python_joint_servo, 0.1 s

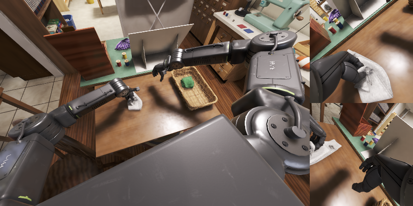R joints 93 62 -116 105 63 -33 44, 538 -247 116, -3 10 -99, 96 29 0, 43, tips 12 11 105, 18 67 105, 3 67 105, -10 68 102, -23 70 92. L joints 64 14 -88 85 46 -66 70, 505 -56 38, -26 -11 -96, -95 18 24, 1, tips 13 -36 102, 18 -49 106, 3 -49 105, -10 -45 102, -24 -47 92. Torso joints 713. Base. Head -25 59. Camera 115 -30 607, 46 -21 -86, -42 -91 0
right.servo_j([1.622, 1.078, -2.029, 1.835, 1.093, -0.571, 0.773])
right.gripper.move(0.043)
right.move_thumb(0.012, 0.011, 0.105)
right.move_index(0.018, 0.067, 0.105)
right.move_middle(0.003, 0.067, 0.105)
right.move_ring(-0.010, 0.068, 0.102)
right.move_little(-0.023, 0.070, 0.092)
left.servo_j([1.109, 0.252, -1.544, 1.485, 0.807, -1.148, 1.223])
left.gripper.move(0.001)
left.move_thumb(0.013, -0.036, 0.102)
left.move_index(0.018, -0.049, 0.106)
left.move_middle(0.003, -0.049, 0.105)
left.move_ring(-0.010, -0.045, 0.102)
left.move_little(-0.024, -0.047, 0.092)
torso.move(0.713)
base.move(0.000, 0.000, 0.000)
head.move(-0.434, 1.037)

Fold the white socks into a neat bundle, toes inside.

right.move_ring(-0.010, 0.068, 0.103)
left.servo_j([1.084, 0.309, -1.579, 1.629, 0.612, -1.133, 1.323])
left.gripper.move(0.017)
left.move_thumb(0.012, -0.022, 0.104)
left.move_index(0.017, -0.056, 0.105)
left.move_middle(0.003, -0.056, 0.105)
left.move_ring(-0.010, -0.052, 0.102)
left.move_little(-0.024, -0.056, 0.092)
head.move(-0.433, 1.037)
